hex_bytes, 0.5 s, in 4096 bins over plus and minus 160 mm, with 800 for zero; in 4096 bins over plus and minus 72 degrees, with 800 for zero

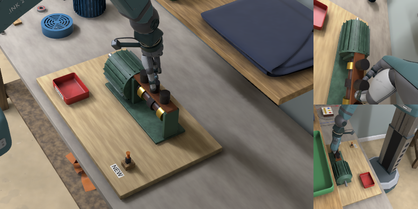R 25 961 1133, 14 91 -39, 16 37 92, 16, tips 15 25 125, 15 67 125, 7 45 63. Camera 1979, 2 68 74, 100 -3 0

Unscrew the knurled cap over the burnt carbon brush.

7E17FB803855A8BB66C368057B28047FE8497F7800800800
